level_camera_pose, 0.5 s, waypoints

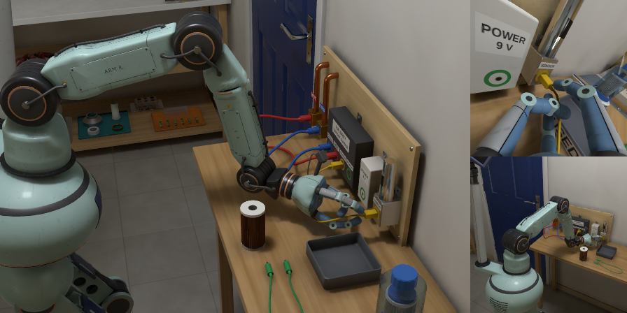R 245 849 1104, 87 11 -48, -49 4 -87, 24, tips 0 26 111, 15 9 147, -15 8 147. Base. Camera 920, -2 53 85, 100 3 0
R561712526587511452451504413024t500500500i500500500m500500500 B500500500

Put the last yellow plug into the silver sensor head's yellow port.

R555705531586526456454501411024i500501500m500501500
